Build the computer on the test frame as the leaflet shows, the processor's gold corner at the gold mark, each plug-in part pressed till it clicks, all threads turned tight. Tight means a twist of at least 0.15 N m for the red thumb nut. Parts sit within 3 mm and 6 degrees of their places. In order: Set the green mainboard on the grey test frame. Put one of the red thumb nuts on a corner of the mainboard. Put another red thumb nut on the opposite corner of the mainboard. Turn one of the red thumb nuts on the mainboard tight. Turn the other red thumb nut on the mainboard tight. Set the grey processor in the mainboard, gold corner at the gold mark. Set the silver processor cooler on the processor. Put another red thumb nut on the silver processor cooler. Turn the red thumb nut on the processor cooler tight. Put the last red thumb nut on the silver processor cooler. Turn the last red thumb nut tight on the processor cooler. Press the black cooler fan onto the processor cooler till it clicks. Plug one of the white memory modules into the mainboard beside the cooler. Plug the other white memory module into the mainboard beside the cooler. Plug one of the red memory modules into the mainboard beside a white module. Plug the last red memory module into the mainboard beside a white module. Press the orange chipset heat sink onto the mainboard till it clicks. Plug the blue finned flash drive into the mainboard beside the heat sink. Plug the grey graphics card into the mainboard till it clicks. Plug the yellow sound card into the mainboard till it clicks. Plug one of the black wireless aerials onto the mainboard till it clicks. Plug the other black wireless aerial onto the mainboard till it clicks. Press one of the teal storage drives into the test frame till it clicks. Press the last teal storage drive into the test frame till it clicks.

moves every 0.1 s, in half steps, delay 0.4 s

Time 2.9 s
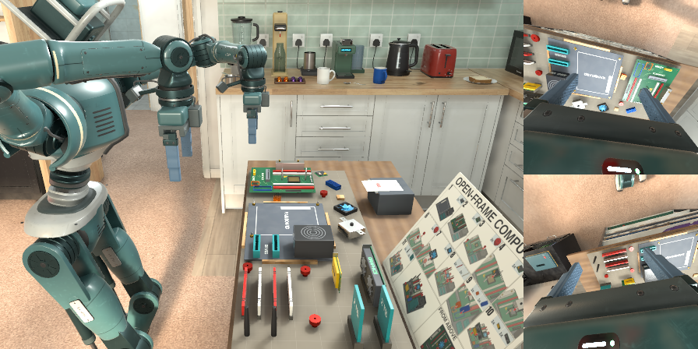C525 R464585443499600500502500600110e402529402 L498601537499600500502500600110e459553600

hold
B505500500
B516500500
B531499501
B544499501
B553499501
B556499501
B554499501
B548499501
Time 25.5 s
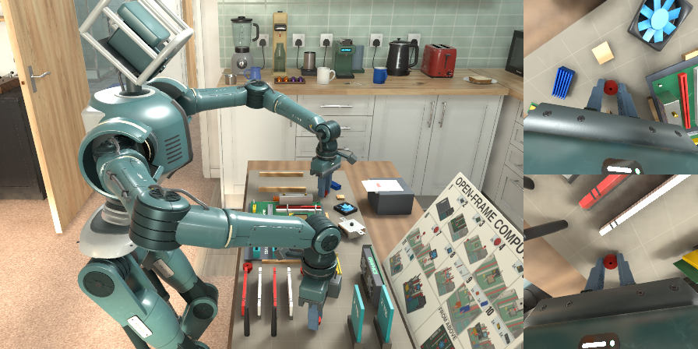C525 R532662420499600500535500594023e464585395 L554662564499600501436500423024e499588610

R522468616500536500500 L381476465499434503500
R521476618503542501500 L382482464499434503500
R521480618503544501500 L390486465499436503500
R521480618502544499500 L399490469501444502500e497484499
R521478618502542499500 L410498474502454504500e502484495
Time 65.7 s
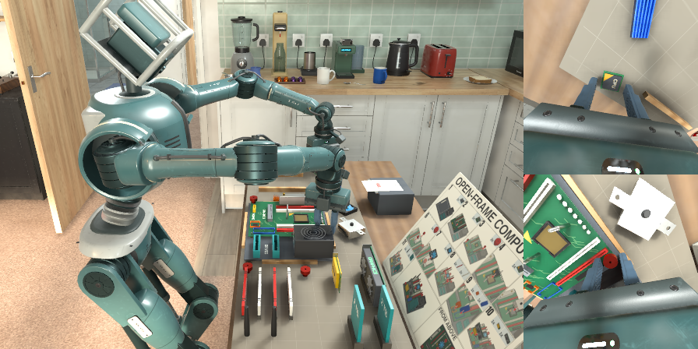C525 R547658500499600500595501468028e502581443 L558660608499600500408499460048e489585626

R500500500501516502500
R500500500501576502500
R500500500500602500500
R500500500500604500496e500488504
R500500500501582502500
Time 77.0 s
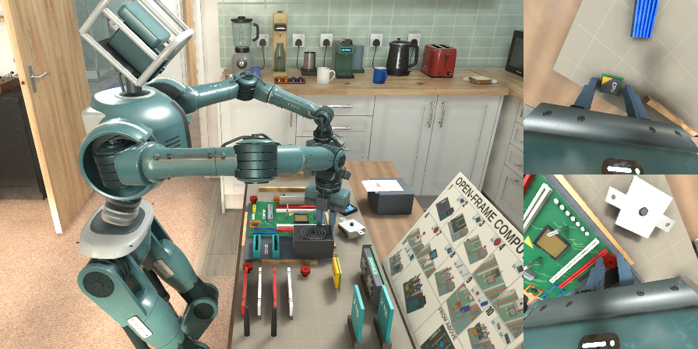C525 R547658500499600500589501454022e502580444 L557664608500600500408499461044e489587626

hold
hold
R500500500500500500510
hold
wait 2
R500486500 L498488496500494500500
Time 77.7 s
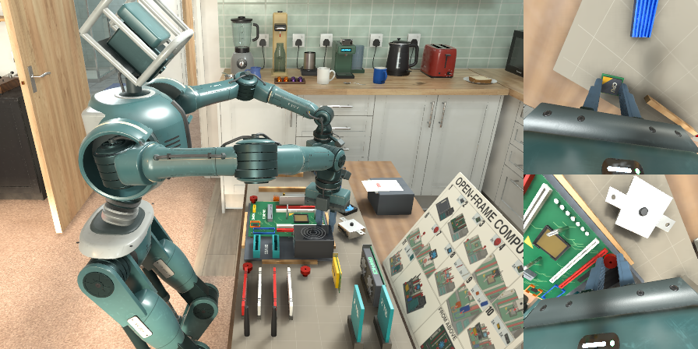C525 R547658500499600500589501454022e502580444 L557664608500600500408499461031e489587626

R500460500 L497464490500484500500
R501430490 L491448466500468500500
R504406473 L481446433500446500500
R507404446 L474458411500432500500
R510422415 L475474409498428501500e510468481
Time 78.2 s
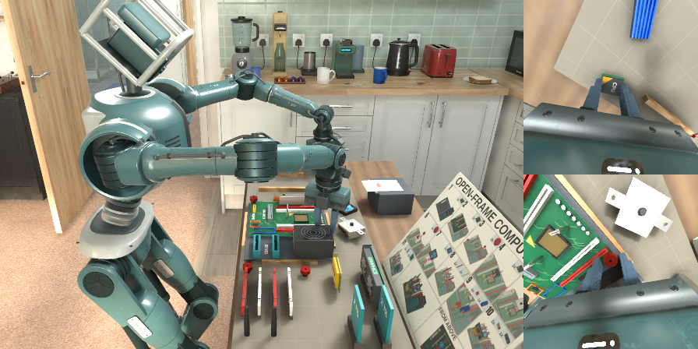C525 R547656500499600500589501454032e501580444 L557662607499600500409499458031e489586627

R513440395500500500500 L475486413498426501500
R516452387 L478490418499426498500
R515464389 L478492423499426498500
R513480399499500498500 L480492426498424501500
R511500424e477500467 L480492426498424501500
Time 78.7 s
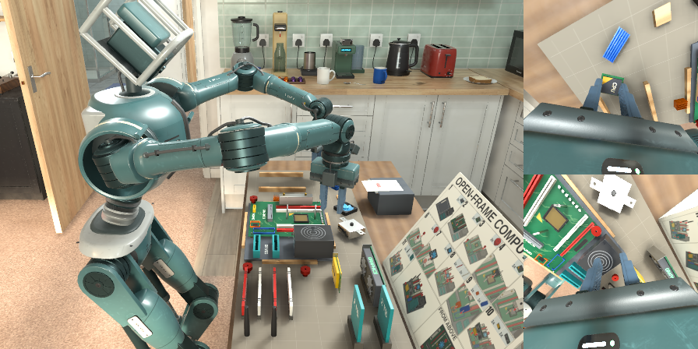C525 R549633485499600500589501454032e496570434 L551651587500600500446500416031e489578625

R507518458 L481492428500426500500e515478465
R502520483 L480492429500426500500e516476459
R500512496 L480492429499426498500e517478456
L479492427498424501500
L479490425498426501500
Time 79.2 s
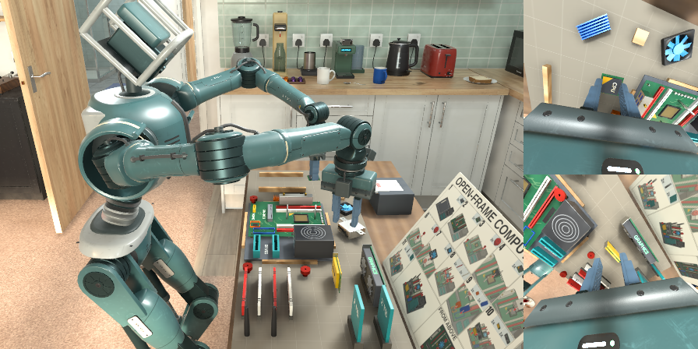C525 R552628459500600500589500454032e488569419 L545648564500600501521501402031e494572614

L480492422500428500500
L478494423500430500500
L480498426497436499500
L481504428497444499500
L483512436498452501500
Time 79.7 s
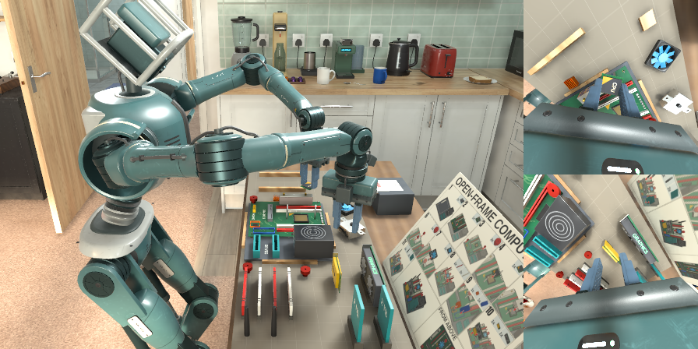C525 R552630458500600500589500454032e487569419 L539646546500600501575501434031e498567604

L485524442500458500500
L489532458500466500500
L494534476500476500500
L497530490500486500500
L498522496498492501500
